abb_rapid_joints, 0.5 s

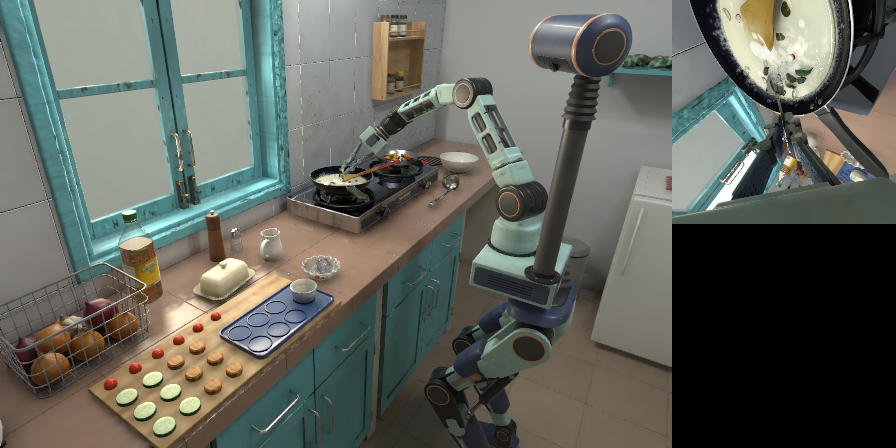R joints 26 36 4 80 49 53 -153, 699 -95 225, 53 47 -71, -78 -5 -62, 6. Torso joints 320. Base. Camera -195 1278 750, 51 -75 -42, -83 -57 0
MoveAbsJ [26.2,35.9,4.1,80.4,49.3,53.3,-153.3], vmax, fine, tool0;
g_MoveTo 5.9;
Set_torso [320.0];
Set_base [0.0,0.0,0.0];

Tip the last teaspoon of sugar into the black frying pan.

MoveAbsJ [35.5,36.1,11.1,89.6,66.9,49.5,-163.1], vmax, fine, tool0;
g_MoveTo 0.0;
